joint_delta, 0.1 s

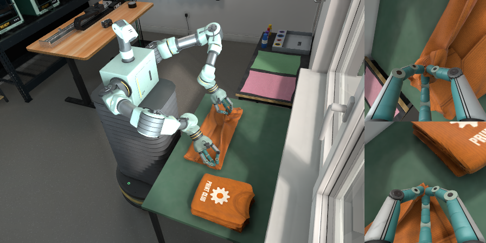R joints 106 30 -134 117 -162 84 60, 569 -220 36, 63 -23 -74, -75 -43 -50, 1, tips 0 -11 145, 6 4 144, -6 5 144. L joints 109 28 -123 122 -145 76 -38, 532 120 76, 54 -1 -84, -45 -85 -27, 4, tips 0 11 144, 8 -5 144, -8 -5 144. Torso joints 249. Base. Camera 842 -1000 1094, -35 64 -68, 91 40 -9

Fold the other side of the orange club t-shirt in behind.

R497498496504486508507499t500506497i495496497m505495497 L486499491513460510524496t500487492i482510487m517510487 B500500500
